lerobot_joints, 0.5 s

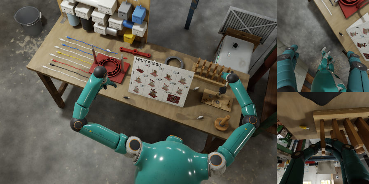R joints 97 60 -77 66 -107 60 134, 734 -329 135, 57 -10 -81, 18 98 1, 6, tips 0 -11 145, 12 12 146, -12 12 146. L joints 101 108 -57 97 -68 114 -29, 361 469 315, 1 0 -100, 64 -77 1, 126, tips 0 75 145, 12 -74 147, -12 -74 147. Torso joints 455. Base. Camera -309 169 1771, 44 6 -90, 18 -98 3
{"right_j1.pos": 97.3, "right_j2.pos": 60.3, "right_j3.pos": -76.6, "right_j4.pos": 66.4, "right_j5.pos": -107.1, "right_j6.pos": 60.4, "right_j7.pos": 134.2, "right_grip.pos": 4, "right_thumb_x.pos": 0.0, "right_thumb_y.pos": -11.1, "right_thumb_z.pos": 145.1, "right_index_x.pos": 11.5, "right_index_y.pos": 11.7, "right_index_z.pos": 146.4, "right_middle_x.pos": -11.5, "right_middle_y.pos": 11.5, "right_middle_z.pos": 146.5, "left_j1.pos": 101.3, "left_j2.pos": 107.8, "left_j3.pos": -56.5, "left_j4.pos": 97.4, "left_j5.pos": -67.9, "left_j6.pos": 114.4, "left_j7.pos": -29.3, "left_grip.pos": 100, "left_thumb_x.pos": 0.0, "left_thumb_y.pos": 75.1, "left_thumb_z.pos": 145.4, "left_index_x.pos": 11.5, "left_index_y.pos": -74.0, "left_index_z.pos": 146.6, "left_middle_x.pos": -11.5, "left_middle_y.pos": -74.0, "left_middle_z.pos": 146.6, "t1.pos": 454.8, "forward.pos": 0.0, "left.pos": 0.0, "turn_left.pos": 0.0}

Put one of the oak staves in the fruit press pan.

{"right_j1.pos": 99.1, "right_j2.pos": 60.7, "right_j3.pos": -75.8, "right_j4.pos": 66.0, "right_j5.pos": -106.2, "right_j6.pos": 62.6, "right_j7.pos": 133.0, "right_grip.pos": 0, "right_thumb_x.pos": 0.0, "right_thumb_y.pos": 16.6, "right_thumb_z.pos": 128.8, "right_index_x.pos": 11.5, "right_index_y.pos": -11.2, "right_index_z.pos": 135.5, "right_middle_x.pos": -11.5, "right_middle_y.pos": -10.1, "right_middle_z.pos": 135.9, "left_j1.pos": 101.2, "left_j2.pos": 107.8, "left_j3.pos": -56.6, "left_j4.pos": 97.4, "left_j5.pos": -67.9, "left_j6.pos": 114.4, "left_j7.pos": -29.4, "left_grip.pos": 100, "left_thumb_x.pos": 0.0, "left_thumb_y.pos": 75.1, "left_thumb_z.pos": 145.4, "left_index_x.pos": 11.5, "left_index_y.pos": -74.0, "left_index_z.pos": 146.6, "left_middle_x.pos": -11.5, "left_middle_y.pos": -74.0, "left_middle_z.pos": 146.6, "t1.pos": 454.8, "forward.pos": 0.0, "left.pos": 0.0, "turn_left.pos": 0.0}
